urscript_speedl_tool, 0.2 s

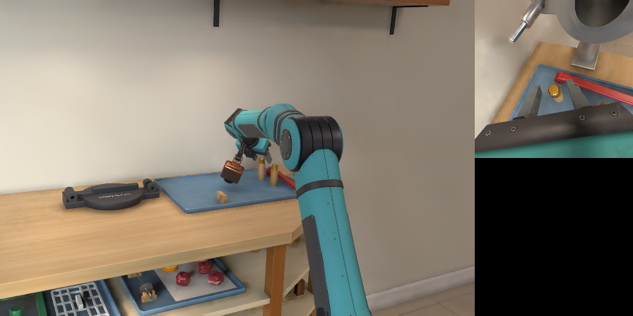R 107 447 1695, 39 67 63, 85 0 -52, 50. Camera 530, 1 26 97, 100 -4 0

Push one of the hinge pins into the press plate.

speedl(in_tool([0.002, 0.003, 0.002, 0.00, 0.00, 0.00]), a=5)
rq_move(231)
